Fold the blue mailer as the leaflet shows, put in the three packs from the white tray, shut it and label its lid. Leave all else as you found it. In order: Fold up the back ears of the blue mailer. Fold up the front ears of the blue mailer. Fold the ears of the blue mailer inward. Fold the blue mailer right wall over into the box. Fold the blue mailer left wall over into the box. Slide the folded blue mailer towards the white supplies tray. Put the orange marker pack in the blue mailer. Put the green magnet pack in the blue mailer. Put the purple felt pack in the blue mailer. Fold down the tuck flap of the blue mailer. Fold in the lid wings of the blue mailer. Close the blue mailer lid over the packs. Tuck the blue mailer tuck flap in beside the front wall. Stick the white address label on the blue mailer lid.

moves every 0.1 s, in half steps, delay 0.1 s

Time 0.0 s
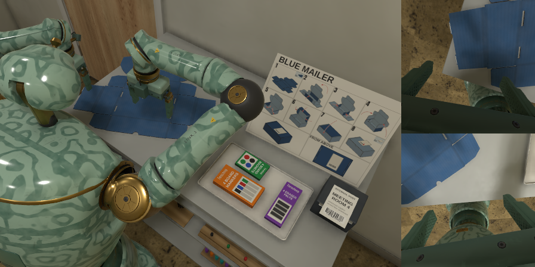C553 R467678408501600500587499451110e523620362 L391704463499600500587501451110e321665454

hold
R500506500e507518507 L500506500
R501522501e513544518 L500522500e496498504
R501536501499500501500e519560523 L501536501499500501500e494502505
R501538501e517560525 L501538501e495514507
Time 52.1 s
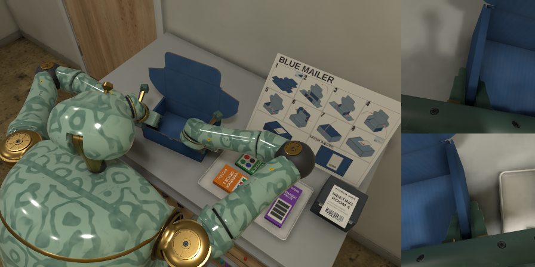C553 R513726409525586545588499453009e557655347 L463725436525585547588500453009e383674440

R500452497488500505500 L499456499491500505500
R499412493478502512500 L499418499483500511500
R504402483472504517500 L494402497478502512500
R507412475472510520540 L492404500477500510500
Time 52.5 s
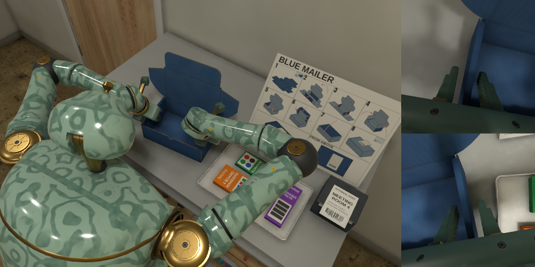C553 R513713408520591536588499452032e558647343 L463713436520589540588501453032e383663440

R511444468482532519540 L487424504480490505500
R516476464492552515533 L483442508483478499500
R520498457495560513500 L480458510487470495500
R523506452497562511500 L478464512489468494500
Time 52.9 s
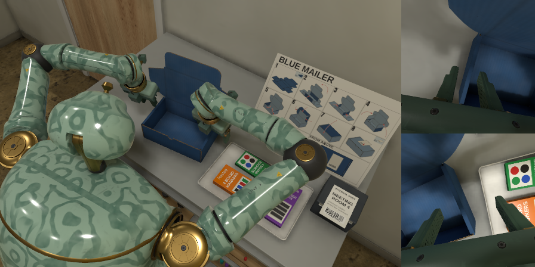C553 R516703401515597521571504429094e560644338 L459698437516595528593496463032e380653438

R525510450497562511500 L475466512489468494500
R525512450497562511500 L474468513489468494500
R525512450495562513500 L475468514489468494500
R526512449495562513500 L478468517489468494500
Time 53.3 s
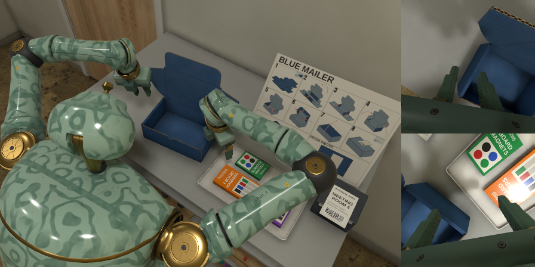C553 R522706390514598512530507405094e565648330 L454691440514596524599489488032e374648435

R526512449497562511500 L481468518489468494500
R525514447497562511500 L484466518489468494468
R525514447497562511500 L486464521489468494500
R525512450498562513500 L491466522489468494500
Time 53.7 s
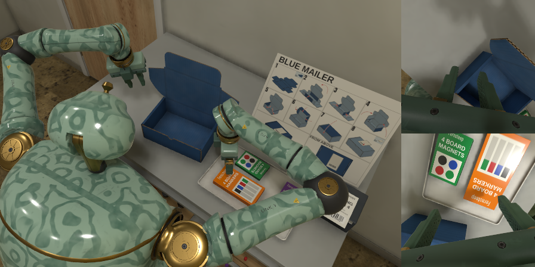C553 R528709379508600504482505402094e570653319 L450684445514597519598483513032e371644433

R525510450498562513500 L492466524489468494500
R523510452497556511500 L492464524490468492500
R514506471495534507500 L493464522490468492500
R503502492 L495466524489470494500
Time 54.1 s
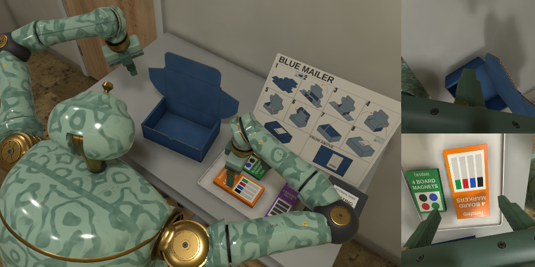C553 R533711369500600500441501419094e572659308 L448676450515598514590480538000e370640431

L495466527489470494500
L495468524492470494500
L495478513496482496500
L497492503499494499500
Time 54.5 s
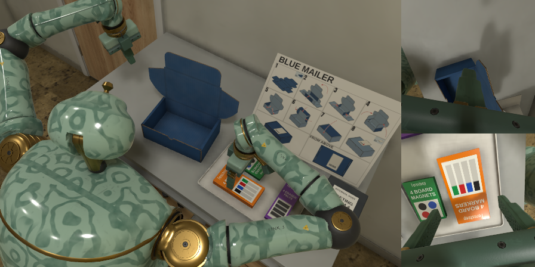C553 R533711369500600499440500420094e572658308 L447669455517598511578480559000e371637430

hold
hold
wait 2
R500498497
L500498497
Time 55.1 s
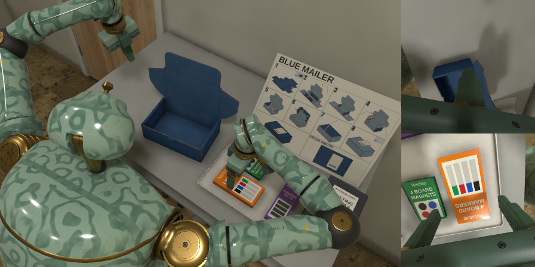C553 R533711369500600499440500420094e572658308 L447669456517598511578480560000e371637430

hold
hold
hold
R503534497
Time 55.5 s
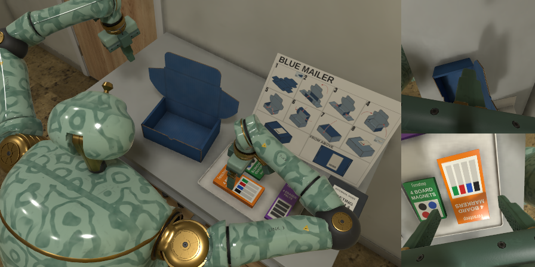C553 R533711369500600499440500420094e572658308 L447669455517598511578480560000e371637430

R506568495
R506566495500502500500
R503546497
R499532499
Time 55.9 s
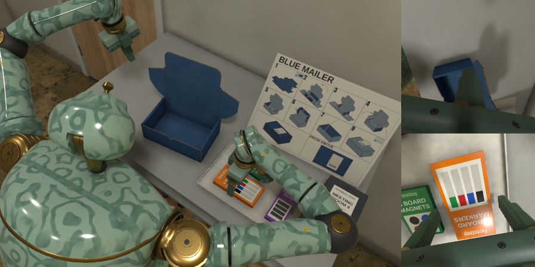C553 R534724368500600499440499420094e573664307 L447669455517598511578480560000e371637430

R499522499
R501512499
hold
R499498499
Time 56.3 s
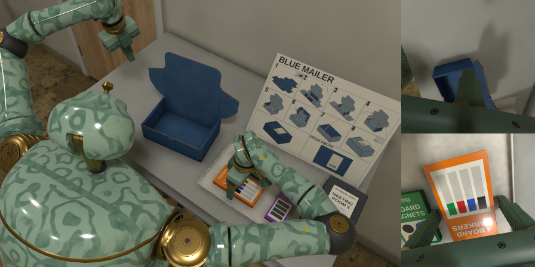C553 R534728368500600499440499420094e573666307 L447669455517598511578480560000e371637430

R499498499501500499477
hold
R500498500
hold
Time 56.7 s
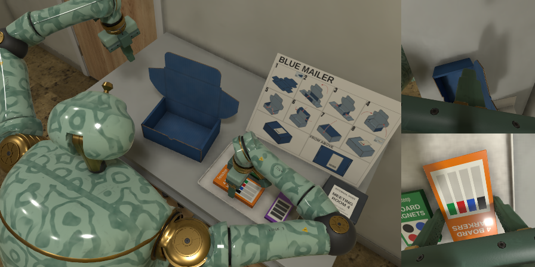C553 R534728368501600500440500420077e573666307 L447669455517598511578480560000e371637430

R500494500
R499470499501500501494
R499448499
R499460499
hold
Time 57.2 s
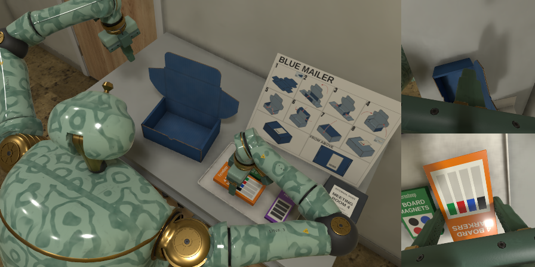C553 R534721368500600501440501420077e573663306 L447669455517598511578480560000e371637430

hold
hold
R484466520500496500500
R470434547500494500500
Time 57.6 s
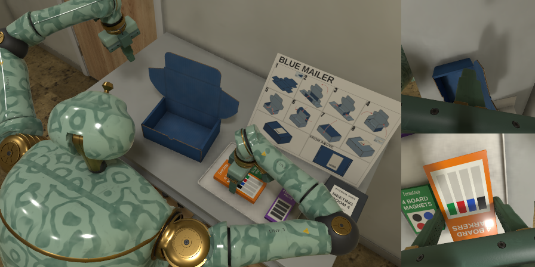C553 R534719368500600500440500420077e573662309 L447669455517598511578480560000e371637430

R463432569499494499500
R463446578500494500500
R453460579501494501500
R438472578501494501500
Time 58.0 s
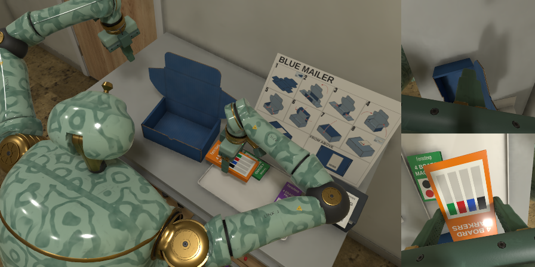C553 R526706384500600499444500417077e567654328 L447669455517598511578480560000e371637430

R427486575501494499500
R422494571501494499500
R419498569501494501500
R418500567501494501500
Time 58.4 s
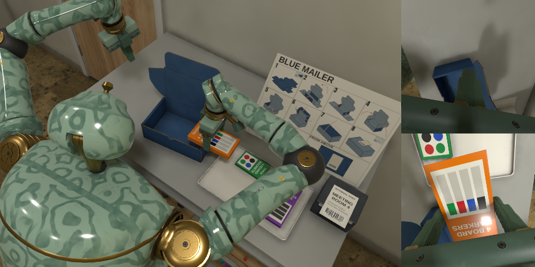C553 R510703400501600499447499415077e555651349 L447669455517598511578480560000e371637430

R418502567503494500500
R421506567503494500500
R434530558501494501500
R447558546
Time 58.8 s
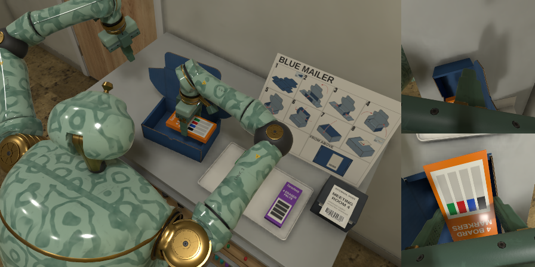C553 R492705415501600499451500413077e540652364 L447669455517598511578480560000e371637430

R473576527
R492580510
R501568501
R503550500
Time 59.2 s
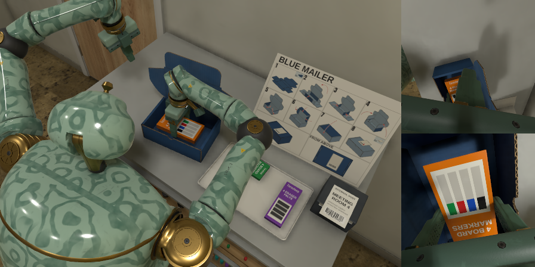C553 R487721420500600499452499412077e537662368 L447669455517598511578480560000e371637430

R500534500
R500522500
R501512499
hold
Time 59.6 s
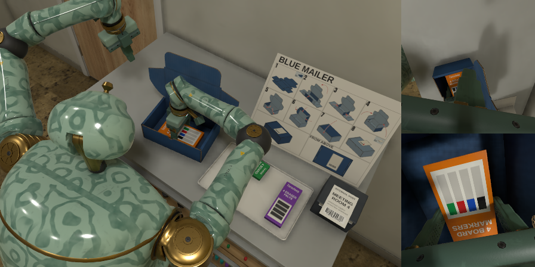C553 R487728420500600500452500412077e537666368 L447669455517598511578480560000e371637430

hold
R499500499500500500510
R499500499500500500509
hold
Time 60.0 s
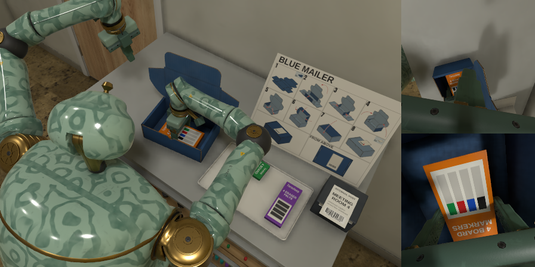C553 R487728420500600500453500412087e537666368 L447669455517598511578480560000e371637430

hold
R500490500
R501454499500502500500
R502414496500504500500
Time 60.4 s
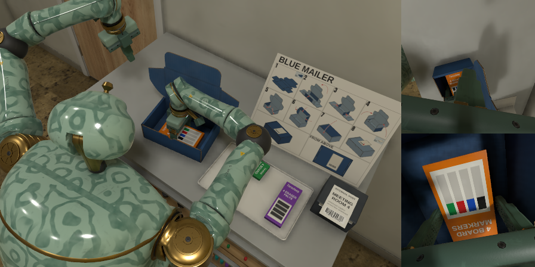C553 R487726420500600500452500412086e537663368 L447669455517598510578480560000e371637430

R509400489500506500500
R522408480500508500500
R548440464500506500500
R573468450500506500500
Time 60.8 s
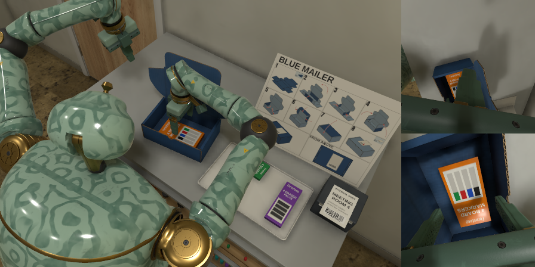C553 R491707417500600500448500415086e542652362 L447669455517598510578480560000e371637430

R585488444500506500500
R588494442499506499500e567506431
R586498443497506500500e560508429
R587502445497506500500
